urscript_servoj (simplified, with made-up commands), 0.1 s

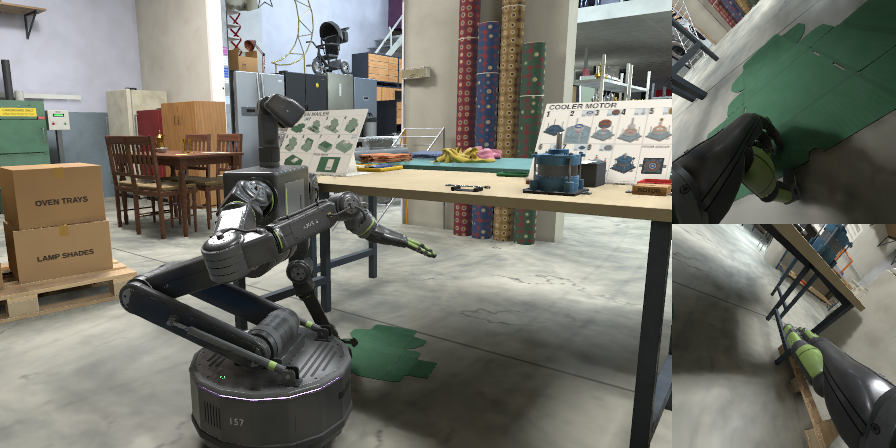R joints 47 70 -38 126 74 -61 16, 439 -222 617, 15 11 -98, 81 57 18, 30, tips 56 104 74, 26 143 97, 4 153 102, -18 145 97, -40 123 85. L joints -10 9 13 30 107 25 -42, 125 440 -2, 2 0 -100, -17 -99 -1, 24, tips 17 -17 107, 18 -68 107, 6 -44 74, -10 -40 66, -21 -39 59. Torso joints 19. Base. Camera 651 -1463 968, -27 94 -18, 96 28 -1
right: servoj([0.8284, 1.2252, -0.6652, 2.2069, 1.2878, -1.0619, 0.2745])
right: rq_move(177)
right: set_thumb([0.056, 0.104, 0.074])
right: set_index([0.026, 0.143, 0.097])
right: set_middle([0.004, 0.153, 0.102])
right: set_ring([-0.018, 0.145, 0.097])
right: set_little([-0.040, 0.123, 0.085])
left: servoj([-0.1699, 0.1518, 0.2221, 0.5296, 1.8749, 0.4376, -0.7279])
left: rq_move(192)
left: set_thumb([0.017, -0.017, 0.107])
left: set_index([0.018, -0.068, 0.107])
left: set_middle([0.006, -0.044, 0.074])
left: set_ring([-0.010, -0.040, 0.066])
left: set_little([-0.021, -0.039, 0.059])
set_torso([0.019])
set_base([0.000, 0.000, 0.0000])

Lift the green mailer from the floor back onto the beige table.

right: servoj([0.8293, 1.2241, -0.6654, 2.2068, 1.2876, -1.0631, 0.2748])
right: rq_move(176)
right: set_index([0.027, 0.143, 0.098])
right: set_little([-0.040, 0.123, 0.086])
left: servoj([-0.1586, 0.1598, 0.2172, 0.5068, 1.8648, 0.4303, -0.7114])
left: rq_move(199)
left: set_thumb([0.016, -0.018, 0.106])
left: set_index([0.018, -0.064, 0.108])
left: set_ring([-0.010, -0.041, 0.066])
set_base([0.000, 0.000, 0.0001])
